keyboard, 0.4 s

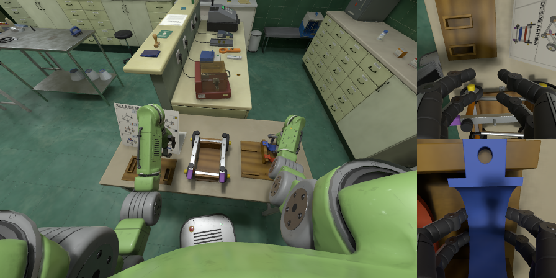R 439 796 460, 0 100 0, 10 0 99, 45, tips 19 -30 146, 18 31 146, -18 31 146, -18 -31 146. L -207 624 350, 0 100 0, 20 0 98, 29, tips 19 22 147, 18 -23 147, -18 -22 146, -18 23 147. Base. Head -8 56. Camera 812, 0 83 56, 100 0 0

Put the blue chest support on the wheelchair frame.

R> a8 r27 s2 x15
